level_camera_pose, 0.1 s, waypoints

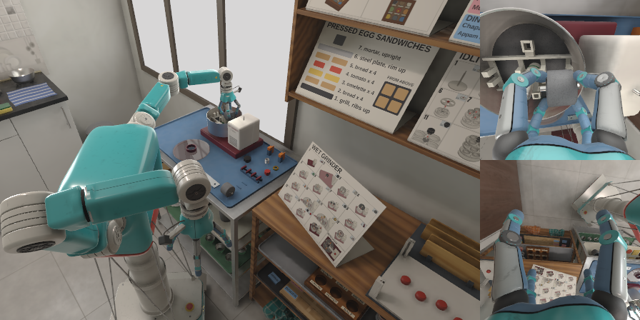R -100 640 461, 0 100 0, -7 0 100, 126, tips 0 -73 123, 72 0 123, 0 72 123, -72 0 123. L -56 858 1479, 9 99 -10, 99 -10 -5, 54, tips 0 35 122, 33 0 122, 0 -33 122, -35 0 123. Base. Camera 1035, 0 63 78, 100 0 0
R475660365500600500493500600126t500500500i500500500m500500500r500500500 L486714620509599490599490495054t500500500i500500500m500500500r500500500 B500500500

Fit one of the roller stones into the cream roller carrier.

L486717620509599490599490495040t500479492i470500487m498530487r533500485
